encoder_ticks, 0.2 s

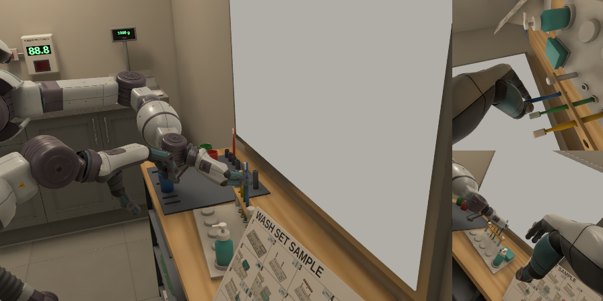R joints -33 77 70 132 94 -37 -3, 567 -373 347, 39 25 -89, 76 46 46, 85, tips 21 5 153, 33 111 155, 9 111 154. L joints 113 31 -105 106 2 -49 23, 848 -48 189, 89 21 -41, -25 97 -6, 0, tips 22 -44 153, 25 -69 155, 9 -56 79. Torso joints 439. Base. Camera 613 -1239 762, 14 92 -36, 98 -17 -5
1670,2922,2850,3548,3121,1628,2019,85,21,5,153,33,111,155,9,111,154,3339,2399,854,3255,2067,1494,2313,0,22,-44,153,25,-69,155,9,-56,79,439,0,0,2048

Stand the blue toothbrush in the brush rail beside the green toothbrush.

1670,2922,2850,3548,3121,1629,2019,85,22,5,153,33,111,155,9,112,154,3333,2398,854,3253,2060,1494,2314,1,24,-60,148,28,-51,149,9,-56,78,439,0,0,2048
